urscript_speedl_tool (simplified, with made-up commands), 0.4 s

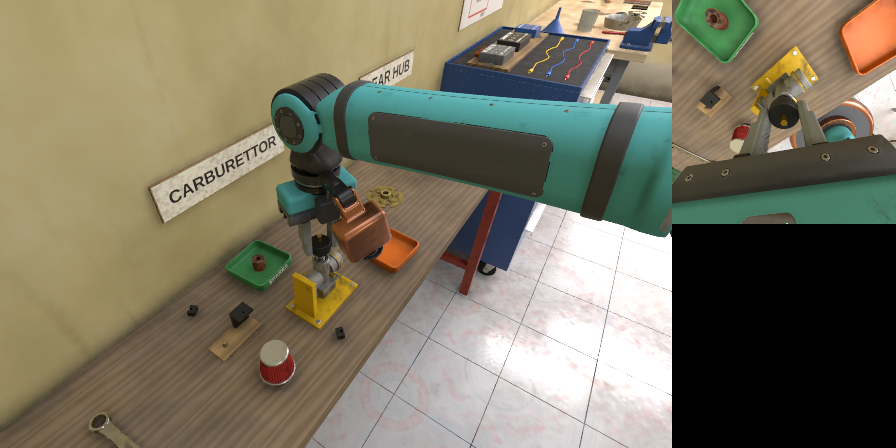R -32 420 453, 0 100 0, 89 0 46, 35. Camera 563, -1 64 77, 100 1 0

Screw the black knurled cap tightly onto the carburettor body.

speedl(in_tool([0.001, 0.002, 0.024, 0.00, 0.00, 0.00]), a=5)
rq_move(255)
